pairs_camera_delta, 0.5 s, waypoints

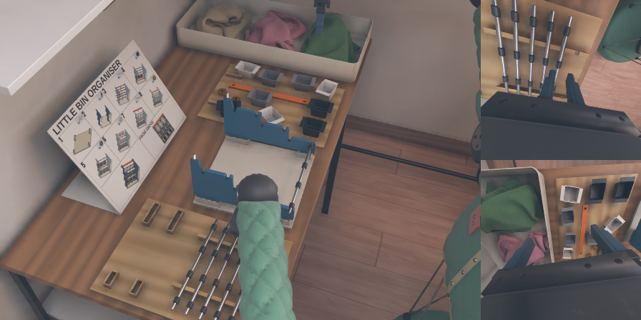R 247 -434 1569, 1 69 73, -18 72 -68, 110. L 36 213 1187, 1 68 73, 94 25 -24, 22. Camera 1105, 0 -69 -73

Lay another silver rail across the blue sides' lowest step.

R: position x=+0 y=+0 z=+0 rotation rx=+0.0 ry=+0.1 rz=+0.0 | L: position x=-17 y=+49 z=+4 rotation rx=-0.2 ry=-0.1 rz=+0.0
